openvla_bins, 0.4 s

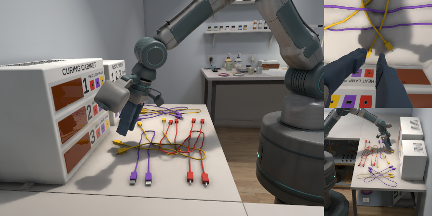R -121 69 631, -36 88 30, -32 19 -93, 26. Base. Camera 314, -3 -95 -30

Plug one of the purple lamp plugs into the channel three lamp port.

121 140 140 128 166 138 75 128 128 128
